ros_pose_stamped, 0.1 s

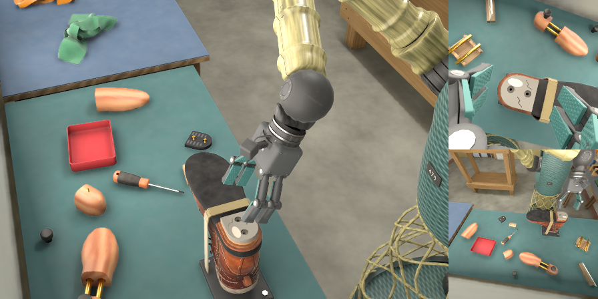R 670 112 296, 44 7 -89, 14 -99 0, 88. Camera 854 807 1078, -15 -72 -68, -98 21 0
pose: {position: {x: 0.6705, y: 0.1125, z: 0.2959}, orientation: {x: -0.971, y: -0.069, z: -0.230, w: 0.017}}
gripper: {position: 0.0882}

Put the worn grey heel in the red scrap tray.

pose: {position: {x: 0.6717, y: 0.1124, z: 0.2903}, orientation: {x: -0.970, y: -0.069, z: -0.231, w: 0.018}}
